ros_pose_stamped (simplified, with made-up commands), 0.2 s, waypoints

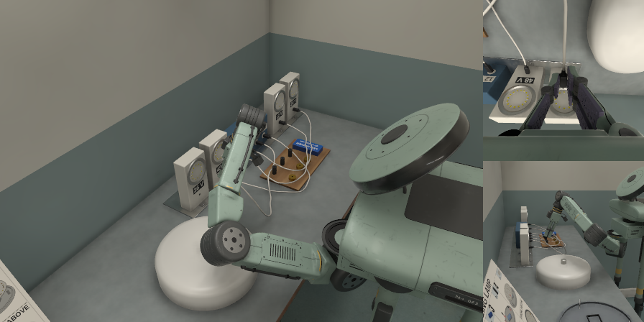R 648 -116 183, 37 0 -93, 3 100 1, 13. Base. Camera 120 729 976, 39 -70 -60, -89 -46 -4
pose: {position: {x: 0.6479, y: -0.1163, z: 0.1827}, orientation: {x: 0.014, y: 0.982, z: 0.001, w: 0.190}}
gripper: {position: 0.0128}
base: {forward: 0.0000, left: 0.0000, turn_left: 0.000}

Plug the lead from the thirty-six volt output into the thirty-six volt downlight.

pose: {position: {x: 0.6747, y: -0.1195, z: 0.1357}, orientation: {x: 0.039, y: 0.987, z: -0.008, w: 0.155}}
gripper: {position: 0.0000}
base: {forward: 0.0001, left: 0.0000, turn_left: 0.000}
